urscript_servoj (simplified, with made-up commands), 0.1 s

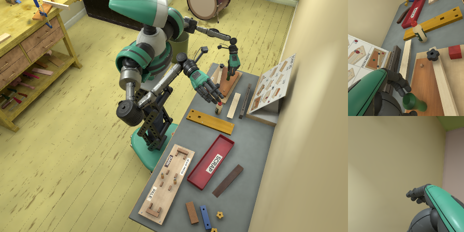R joints 83 66 -56 134 -163 103 -79, 479 -296 610, 81 -14 -57, 32 -71 63, 96, tips 15 -12 123, 21 106 124, 4 106 125, -13 107 122, -28 104 102. L joints 4 58 -8 85 91 -67 -66, 416 399 117, -1 1 -100, -54 84 1, 36, tips 16 -21 125, 24 -73 126, 6 -72 125, -10 -43 56, -22 -42 51. Torso joints 453. Base. Camera 593 -984 1375, -25 54 -81, 91 42 0
right: servoj([1.4535, 1.1579, -0.9784, 2.3303, -2.8381, 1.8050, -1.3820])
right: rq_move(0)
right: set_thumb([0.015, -0.012, 0.123])
right: set_index([0.021, 0.106, 0.124])
right: set_middle([0.004, 0.106, 0.125])
right: set_ring([-0.013, 0.107, 0.122])
right: set_little([-0.028, 0.104, 0.102])
left: servoj([0.0671, 1.0078, -0.1363, 1.4798, 1.5897, -1.1735, -1.1523])
left: rq_move(159)
left: set_thumb([0.016, -0.021, 0.125])
left: set_index([0.024, -0.073, 0.126])
left: set_middle([0.006, -0.072, 0.125])
left: set_ring([-0.010, -0.043, 0.056])
left: set_little([-0.022, -0.042, 0.051])
set_torso([0.453])
set_base([0.000, 0.000, 0.0000])

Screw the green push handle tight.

right: servoj([1.4555, 1.1555, -0.9780, 2.3258, -2.8375, 1.8044, -1.3850])
left: servoj([-0.2042, 1.0270, 0.0263, 1.7098, 1.3327, -0.8881, -0.5469])
left: rq_move(156)
left: set_thumb([0.016, -0.020, 0.124])
left: set_index([0.023, -0.074, 0.126])
left: set_middle([0.006, -0.073, 0.125])
left: set_ring([-0.010, -0.041, 0.062])
left: set_little([-0.022, -0.041, 0.055])
set_torso([0.452])
